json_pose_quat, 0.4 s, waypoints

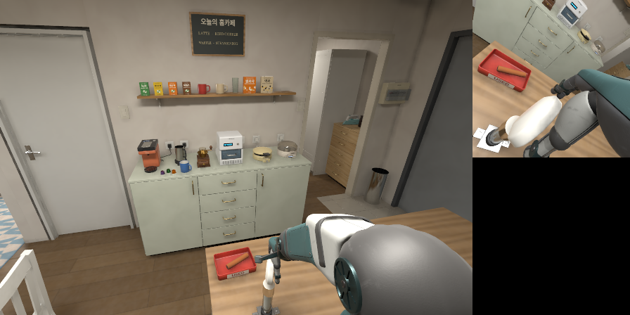R 492 -92 248, 0 0 -100, 97 -24 0, 96, tips 15 -7 123, 21 104 125, 4 107 126. Base. Camera 30 152 856, 90 -21 -39, -23 -97 0
{"arm": {"position": [0.492, -0.092, 0.248], "rotation": [0.002, -0.789, -0.615, 0.001], "gripper": 0.096, "thumb": [0.015, -0.007, 0.123], "index": [0.021, 0.104, 0.125], "middle": [0.004, 0.107, 0.126]}, "base": [0.000, 0.000, 0.000]}

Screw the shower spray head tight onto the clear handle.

{"arm": {"position": [0.486, -0.080, 0.242], "rotation": [0.173, -0.782, -0.586, 0.122], "thumb": [0.016, -0.011, 0.123], "index": [0.021, 0.105, 0.124]}}
